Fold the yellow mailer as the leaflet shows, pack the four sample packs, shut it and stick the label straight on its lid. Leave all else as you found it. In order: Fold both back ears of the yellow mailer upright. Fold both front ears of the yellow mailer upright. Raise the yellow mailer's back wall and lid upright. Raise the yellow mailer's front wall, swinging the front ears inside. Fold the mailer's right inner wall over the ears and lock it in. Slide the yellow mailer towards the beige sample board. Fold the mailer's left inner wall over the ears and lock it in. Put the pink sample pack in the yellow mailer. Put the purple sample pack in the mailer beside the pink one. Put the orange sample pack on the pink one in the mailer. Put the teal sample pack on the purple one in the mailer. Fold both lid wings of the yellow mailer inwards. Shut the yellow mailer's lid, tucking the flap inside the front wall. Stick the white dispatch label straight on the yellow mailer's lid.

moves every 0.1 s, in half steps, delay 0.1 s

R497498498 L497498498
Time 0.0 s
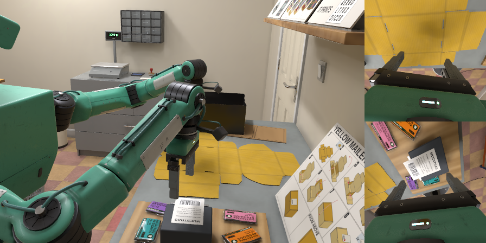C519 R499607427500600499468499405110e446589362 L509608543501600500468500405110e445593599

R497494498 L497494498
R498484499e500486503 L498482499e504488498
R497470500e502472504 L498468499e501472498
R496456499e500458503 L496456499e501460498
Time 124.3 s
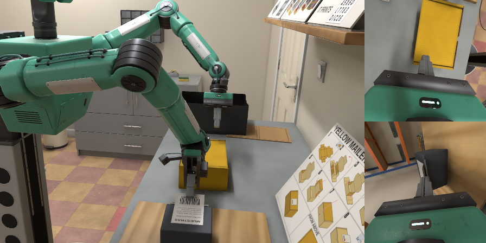C519 R504622437492534406503594534000e471534437 L533608544496586450400500509000e480508626

hold
hold
R499454504e492466501 L497498496
R500408510e484436498 L497500494502500500500e506512499
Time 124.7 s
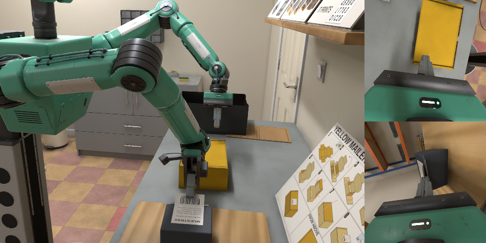C519 R504621437492534406503594534000e471534437 L533608544496586450400500509000e480508626

R497390519500496500500e478426499 L495498495e508514501
R496404525498490500500e481436505 L495498497e508514501
R500438540495480497500e491456522 L497500494e508514499
R502474552495470495500e504478538 L499500494502500500500e508516499
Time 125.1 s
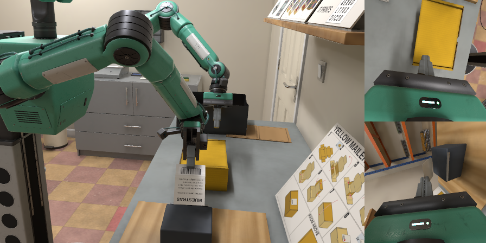C519 R505600442498534406502594534000e466520437 L532608543496587451400500509000e480509626

R503496560493464495500 L499500494e506516501
R503500560493462495500 L499500494e506514501
R501502561493464495500 L497500494e506514501
R499502561493464493500 L497498494502500500500e506514501
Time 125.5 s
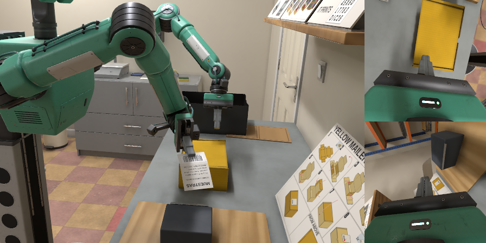C519 R506599455524529407497596529000e467515446 L533609542496587451400500509000e481511627

R500502563493464493500 L497500494e508514499
R502502562495464495500 L497498494e508516501
R502502562495464495500 L497498494e506514501
R500502563493462495500 L497500494e506514499
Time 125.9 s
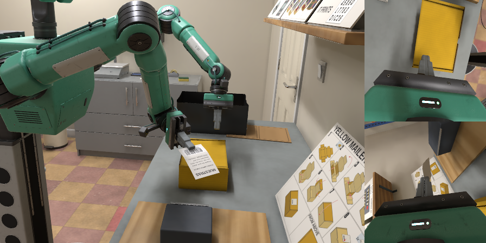C519 R506600469549523416494597523000e469514456 L532609541495588452400500509000e482513628

R500502563493462495500 L497500492502500500500e508516499
R500502563493464495500 L497500492e508516499
R500502563495464495500 L497500492e508514499
R500502563495464495500 L499498492e506514499
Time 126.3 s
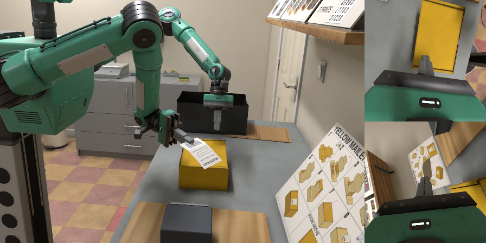C519 R507600483571517432492598516000e470514467 L532609540496588453400500509000e482515628

R498502565493462493500 L497498492502500500500e506514499
R498502565493462493500 L497500494e506516501
R498506565495464495500e502512536 L497498492e506516501
R500516565495464495500e512532512 Le506516501
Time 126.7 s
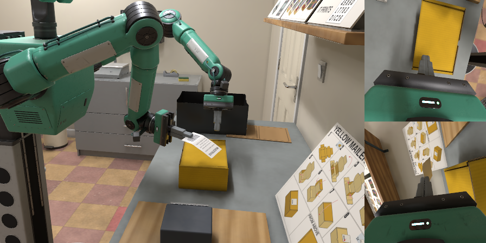C519 R507601497588511453493599509000e469514478 L532609538495589454400500509000e483517629

R501532561493462495500e522556497 L499500492502500500500e506514499
R503544558493462495500e525570492 L499500492e508516499
R503554558493464495500e525578492 L497500492502500500500e506516501
R502556554495466495500e521576493 L497498494e504514501
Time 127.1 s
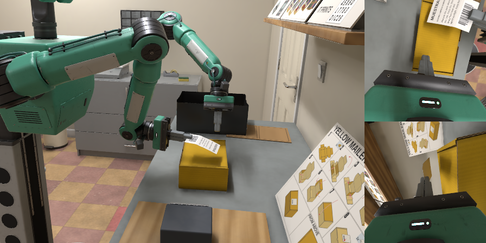C519 R508609511597506478495600503000e473524479 L532610537495589455400500509000e484520629

R499538535497478496500e511550494 L497498496e504510499
Le504508497
hold
R497498496500498500500
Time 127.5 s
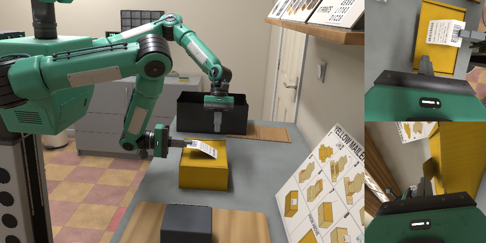C519 R508616517599503491497600501000e476535479 L532610537496589455400500509000e484521629

hold
R500498498
R500500500 L497500492502500500500
R508508501501500504500e505514477 L494508462506500499500e518516471
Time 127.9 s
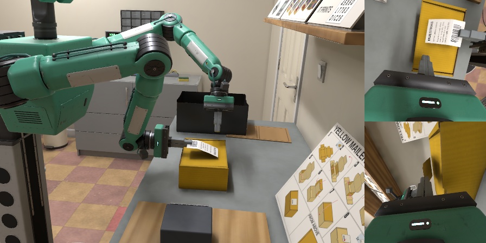C519 R508615517600504491496600501000e476534478 L532610537496589455400500509000e484521629

R514518500500500510500e507526456 L491516431510500498500e529518439
R512526496502502514500e507526456 L491524414512500498500
R502526498502500514500e505522467 L493524414512500498500
R496514499 L491534439510500498500
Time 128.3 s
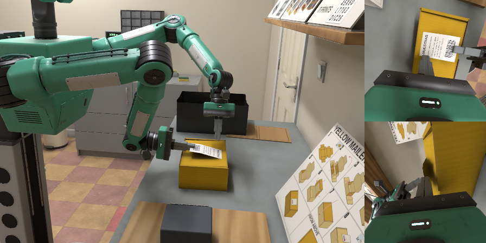C519 R511620517599511491489599501000e477538472 L531614522496592461400500509000e489522618

R496504501 L493542465508500499500
R498498502500500502500 L496540484
R498498502500500502512 L497530496502500498500
L498514500
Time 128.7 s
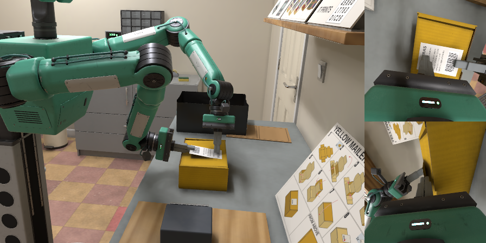C519 R511621517599514491486599501000e477540470 L530622515496594466400500509000e492525605

hold
hold
R492498499e501506492
R460492502e503528477
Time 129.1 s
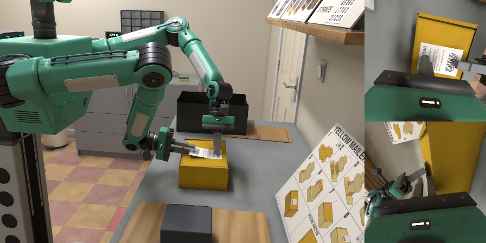C519 R511621517599514491486599501012e477540469 L530622515497594466400500509000e492525605

R428484505500500500513e503528483 L496506501500500500514
R430472503501500504500e500502490 L482486503
R454460503501500506525 L456468505500500500528
R476454502501500508500 L436472504
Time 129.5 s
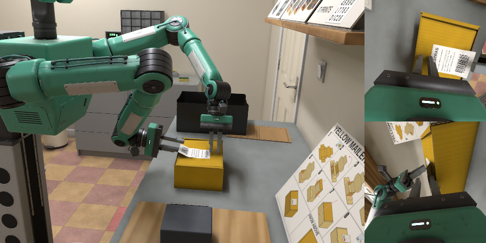C519 R499616518598517492483599502037e477541466 L526620516497594466400500509028e490521607

R478454501501500508513 L428498505
R480454499501500508500 L452520503
R482460499499500508500 L482528501
R490476500 L498524500
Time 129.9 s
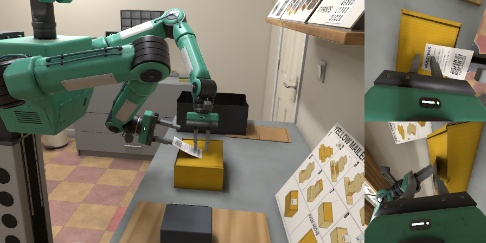C519 R496608519597522492478597502050e476534463 L516621517497594466400500509028e489517607

hold
R498498500 L498508500502500500500
hold
hold
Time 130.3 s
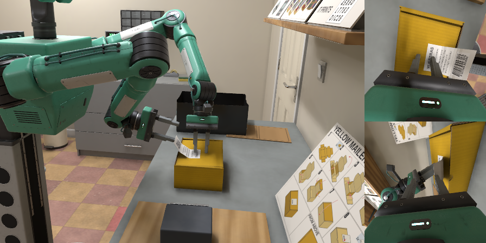C519 R495606519597524492476597502050e475532462 L516623517498594466400501509028e489518606

hold
hold
R500500500
hold
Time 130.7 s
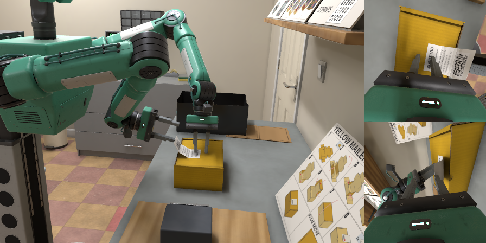C519 R495606519597524492476597502050e475532462 L516623517498594466400501509028e489518606

hold
hold
R493494481502500498506 L498466512500500502503
R486490464501500494512 L500428528500500502514
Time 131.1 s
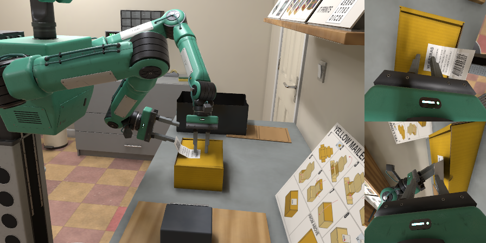C519 R495606519597523492477597502050e475532462 L516623517497594466400500509028e489518606

R483486456499500492500 L502414550498500500500
R481486458498502490506 L497428571496500501513
R483488458498502490500 L499444585494500501500
R483488458499500492506 L500454593494500501513e464512607
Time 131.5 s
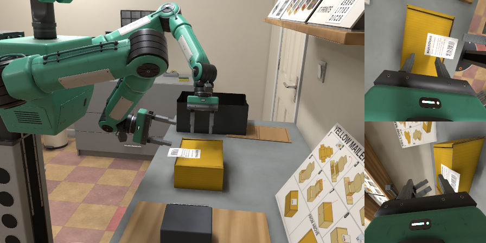C519 R492604509598518491482598502068e475530458 L517607529497593464400500509054e483511620

R485488458499500492500 L500458593494500501500e463532611
R483490456499500492506e493472509 L500458593494500501512e456542610
R483490456500502490500e490446552 L500458593494500501500e452538598
R486486462499502492500e487442561 L499460587496500501500e455542586
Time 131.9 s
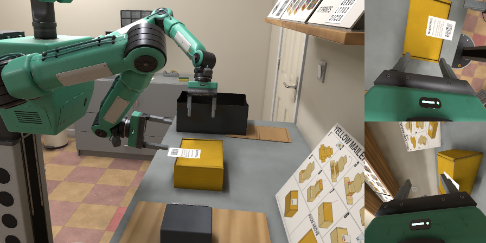C519 R489601499599511492489599501080e473523460 L517597552497591459400500509080e471517649

R490490475499502496500e491466536 L498474553498500500500e473534551
L498490516
hold
R499500496500500500500 L499500492
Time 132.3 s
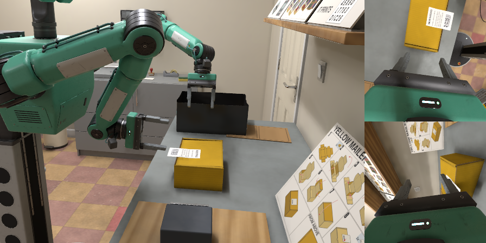C519 R488600496599509491491600501080e472519465 L517593560497591458400500509080e467522656

hold
hold
L496498503
L496498501
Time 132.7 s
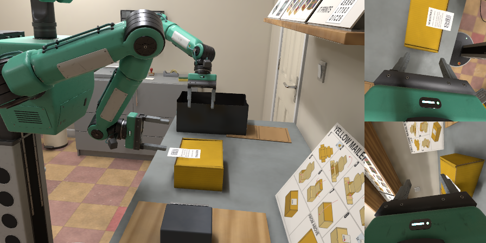C519 R488600497599509491491600501080e472519465 L517593560497591458400500509080e467522656

hold
hold
hold
R498498498
R494502503500500500484 L497502496500500500478
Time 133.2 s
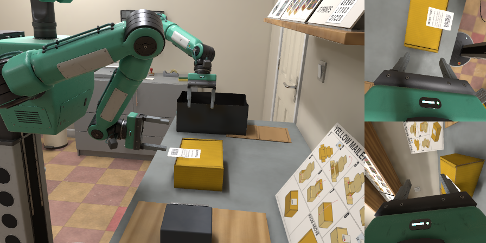C519 R488600496599509491491600501080e472519465 L517593560496591458400500509080e467522657

R484518527501500508500e505514521 L492520477502502500500
R474534557503500518480 L489540453502502500465
R472544569503502522500 L487550443504502499500
R476552566501502518487 L487552443504502499475
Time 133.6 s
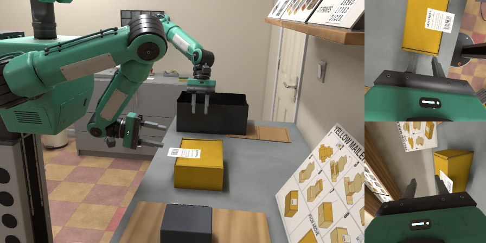C519 R484605504598518491483598502050e473522469 L516599553496591459400500510034e470522653

R483562559500500512500 L485552442504502499500
R493568550501500508492 L485554444504500499487
R505564536 L488560449506500499500
R518552524502498500497e507550509 L492566459508500499500
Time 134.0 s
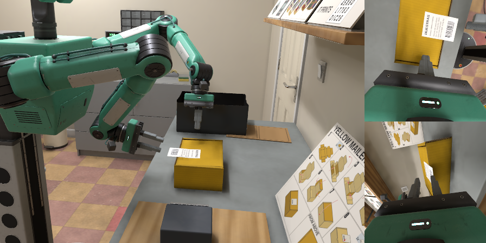C519 R482619517596526490474597502029e476535479 L514612542496593462401500510000e479523641

R526530510e506528487 L494558475506500497500
R528512500500500500500e503506481 L494542489504500497500
R518500497 L496522499
hold
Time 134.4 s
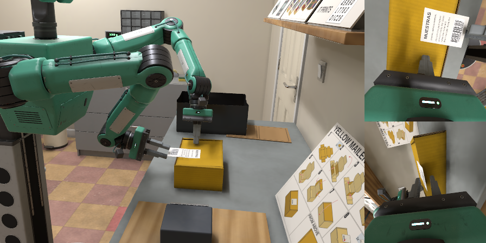C519 R488625519596525490475597502026e477541479 L513623537496594466401500511000e485526631

L498500500500500500500
hold
R500498498
R504498499 L498506500
R506496501 L498510500
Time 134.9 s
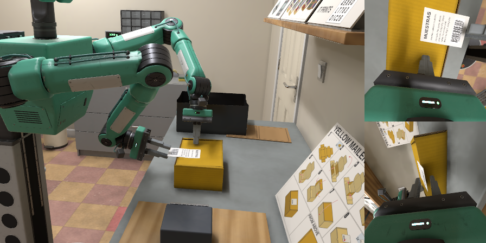C519 R488625518596525490475597502026e477541479 L513623537496594466401500511000e485526631

R504496499
hold
hold
R500498498500500500486
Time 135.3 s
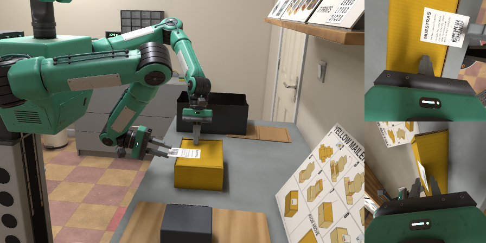C519 R489624519596525490475597502026e477540479 L513623537497594466401500511000e485526631

hold
hold
hold
R498500500500500500488
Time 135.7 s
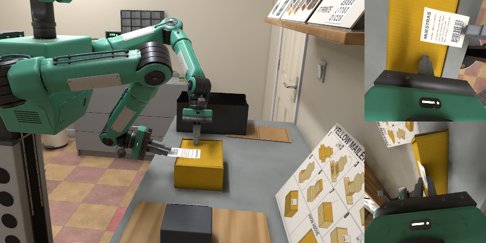C519 R489624519596525490475597502012e477540478 L513623537497594466401500511000e485526631

hold
R500498500
R502486500501498506500
R506470499502498510500
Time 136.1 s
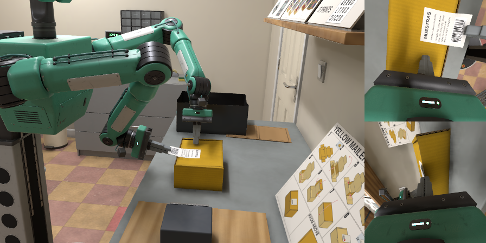C519 R490623519596525490475597502000e477540479 L513623537497594466401500511000e485526631

R512460498502500510500
R516458498501500508500
R518460497501498508500
R518464497501498508500
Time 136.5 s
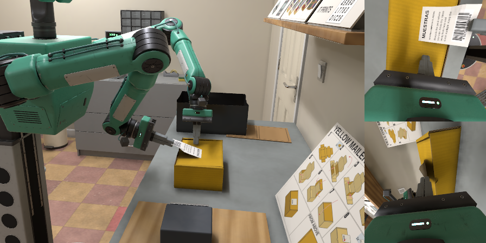C519 R492615518595531490469595503000e475530473 L513623537497594466401500511000e485526631

R512476496
hold
hold
hold
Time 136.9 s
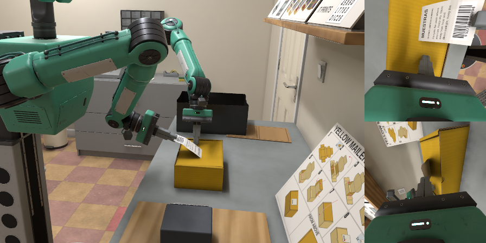C519 R495611518594534491466594503000e474524469 L513623537497594466401500511000e485526631

R506484499500500486500
R516474498498500474500 L500504500
R528484496497500470500 L512474500496500501500
R536504495497500470500e508534525 L532442499490500502500
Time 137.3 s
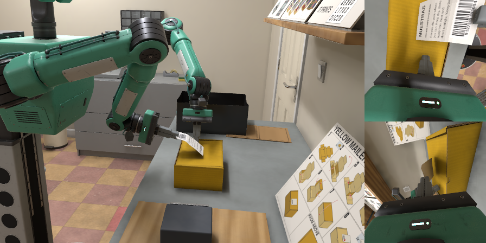C519 R497608518597522491478597502000e474524471 L513623537496594466401500511000e485526631

R534528497498500472500e517570507 L558436493488500502500
R526544498499500478500e519594493 L571454487490500502500
R516532496500502486500e513564492 L549476488494500501500
R503512495e505522495 L515492494
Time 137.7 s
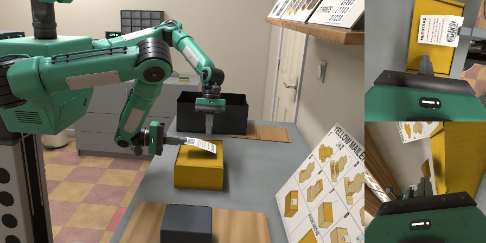C519 R504615518599504490496600501000e476537473 L526612536495591459401500511000e484528634

Re502504498
L494496501500500498500
R496498501500500502500 L497500494
R496508499500500510500 L499506466502500500500
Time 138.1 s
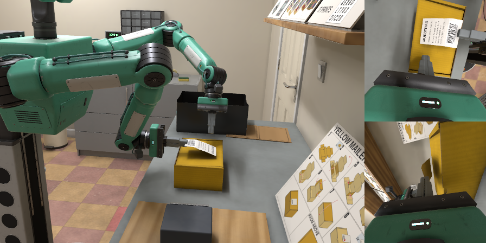C519 R504615518599503490497600501000e477540473 L526611536495591458401500511000e485529634

R492516499501502518500 L498512436506500499500
R491520497504502524500 L495514418508500499500
R496520499504502524500 L496516420508500497500
R498512498502500514500 L495530442508500497500
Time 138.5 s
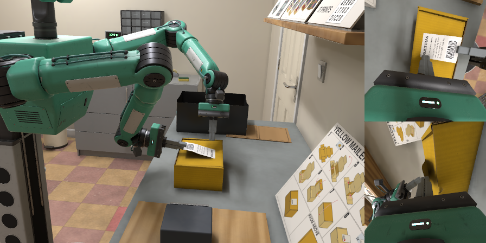C519 R503619518598517489483599502000e477539471 L526614522496592462401500511000e489528623

L495546464508500499500
L496546484
L497534496
L498516500
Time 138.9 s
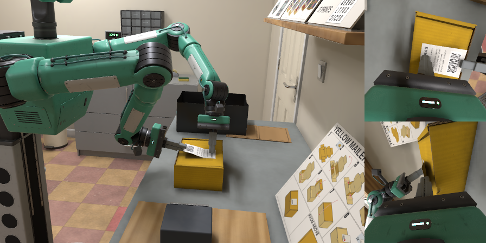C519 R504620518597521489479598502000e477539469 L526622516496594466401500511000e493530611

R496500501500500500513 L498516500
hold
hold
hold
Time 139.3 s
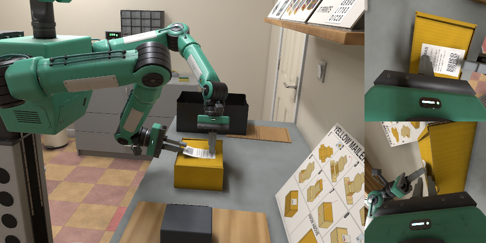C519 R503620518597521489479598502013e477539469 L526622516497594465401500511000e493531611

hold
hold
R500498498
hold
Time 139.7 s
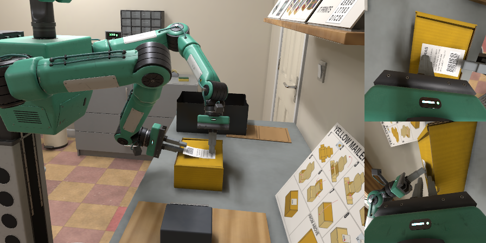C519 R503620518597521489479598502013e477539469 L526622516497594465401500511000e493531611

R502498498
hold
hold
hold
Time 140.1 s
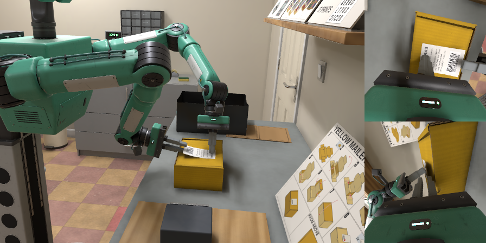C519 R503620518597521489479598502013e477539469 L526622516497594465401500511000e493531611

R488496498
R478492499
R472490502
R468490503
